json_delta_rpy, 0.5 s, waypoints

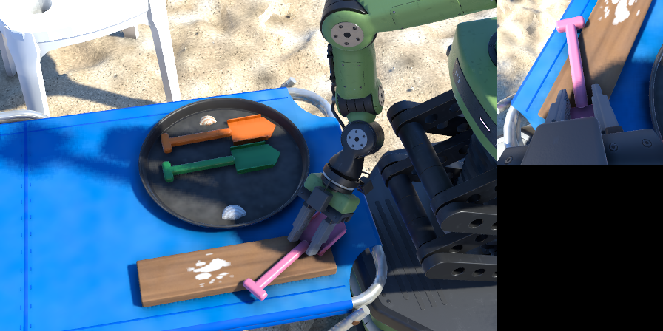R 370 -5 342, 54 35 -77, 54 -84 0, 34. Camera 660 782 1544, -15 -63 -76, -97 23 0

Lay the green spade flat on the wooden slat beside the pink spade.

{"arm": {"position": {"x": 14.2, "y": -61.6, "z": 48.0}, "rotation": {"roll": 0.1, "pitch": -0.3, "yaw": -7.9}}}
